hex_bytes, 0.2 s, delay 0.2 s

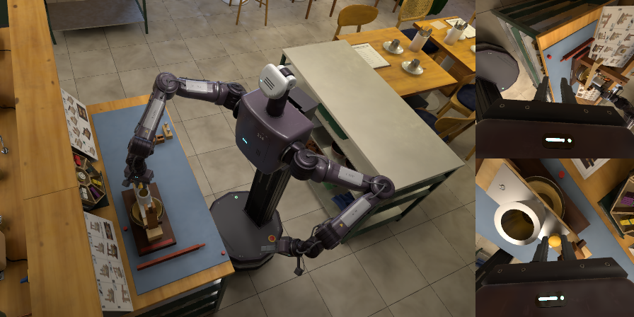R -257 1292 796, 0 100 0, -96 0 26, 25. L 288 1280 529, -69 69 19, -72 -68 -13, 23. Base. Camera 1490, 11 79 61, 99 -13 0

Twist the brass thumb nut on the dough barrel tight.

8057FF8027FE806D46DBB800800800800800800C95800800800
